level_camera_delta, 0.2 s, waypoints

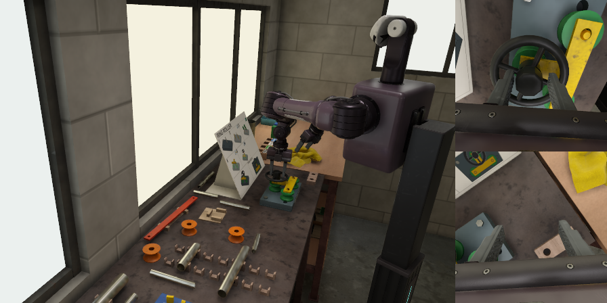R 410 639 1688, -31 88 36, 77 1 64, 76. L 265 706 1517, 0 100 0, 96 0 -28, 47. Base. Camera 822, 2 37 93, 100 -4 0

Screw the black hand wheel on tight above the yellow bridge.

R500500500 L499505500500446500499 B500500500
